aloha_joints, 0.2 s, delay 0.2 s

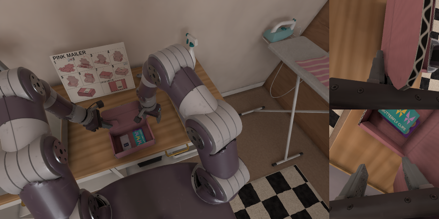R joints -20 31 28 95 -8 24 63, 452 -69 963, 3 -5 -100, 58 82 -2, 68. L joints 10 43 14 103 57 35 33, 472 148 963, 5 -48 -88, -100 -9 0, 8. Torso joints 811. Base. Camera 42 -18 1677, 52 -15 -84, -27 -96 1
[0.172, 0.751, 0.243, 1.805, 0.997, 0.614, 0.573, 0.08, -0.344, 0.546, 0.488, 1.662, -0.147, 0.420, 1.092, 0.72, 0.811, 0.000, 0.000, 0.000]

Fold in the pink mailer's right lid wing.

[0.171, 0.752, 0.243, 1.804, 0.998, 0.612, 0.573, 0.00, -0.255, 0.525, 0.500, 1.661, -0.191, 0.426, 1.350, 0.72, 0.811, 0.000, 0.000, 0.000]
